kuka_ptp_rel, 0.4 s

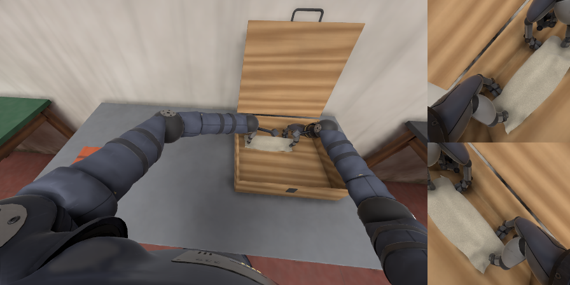R joints 48 25 -41 56 54 -52 -14, 697 -225 825, 1 1 -100, 90 44 1, 43, tips 15 18 124, 23 76 125, 6 76 126, -10 40 66, -21 39 60. L joints 71 4 -99 56 43 -50 67, 665 -35 825, 1 0 -100, -99 14 -1, 42, tips 15 -18 125, 23 -75 125, 6 -75 125, -10 -40 66, -21 -39 60. Torso joints 733. Base. Head 15 52. Camera 122 19 1438, 60 16 -79, 26 -97 0

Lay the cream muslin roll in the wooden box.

R: PTP_REL {A1 0.27, A2 -0.25, A3 0.00, A4 -0.60, A5 0.11, A6 0.06, A7 -0.31}
R: GRIP(33.0)
R: SET_thumb({thumb_x -0.6, thumb_y 4.8, thumb_z -0.1})
R: SET_index({index_x 0.4, index_y -4.4, index_z -0.1})
R: SET_middle({middle_x 0.0, middle_y -6.1, middle_z 0.0})
L: PTP_REL {A1 -0.04, A2 -0.19, A3 0.16, A4 -0.77, A5 0.34, A6 0.33, A7 -0.65}
L: GRIP(32.2)
L: SET_thumb({thumb_x 0.0, thumb_y -5.2, thumb_z 0.4})
L: SET_index({index_x -0.4, index_y 3.4, index_z -0.2})
L: SET_middle({middle_x 0.0, middle_y 5.6, middle_z -0.7})
